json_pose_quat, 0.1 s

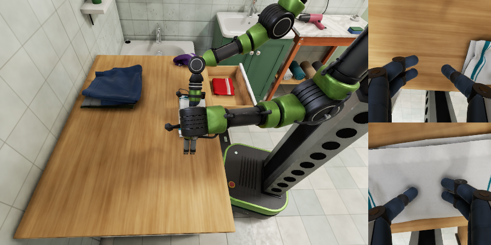R 492 88 864, 1 -2 -100, 27 -96 2, 36, tips 0 -27 145, 12 26 146, -12 26 147. L 452 328 952, 0 0 -100, 29 -96 0, 36, tips 0 27 146, 12 -26 147, -12 -26 147. Base. Camera 380 705 1564, 15 -60 -78, -96 -28 3
{"right": {"position": [0.492, 0.088, 0.864], "rotation": [0.009, 0.990, 0.138, 0.002], "gripper": 0.036, "thumb": [0.000, -0.027, 0.145], "index": [0.012, 0.026, 0.146], "middle": [-0.012, 0.026, 0.147]}, "left": {"position": [0.452, 0.328, 0.952], "rotation": [0.001, -0.989, -0.147, 0.000], "gripper": 0.036, "thumb": [0.000, 0.027, 0.146], "index": [0.012, -0.026, 0.147], "middle": [-0.012, -0.026, 0.147]}, "base": [0.000, 0.000, 0.000]}

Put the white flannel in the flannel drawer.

{"right": {"position": [0.492, 0.087, 0.862], "thumb": [0.000, -0.027, 0.146], "index": [0.012, 0.026, 0.147], "middle": [-0.012, 0.027, 0.147]}, "left": {"thumb": [0.000, 0.028, 0.146]}}
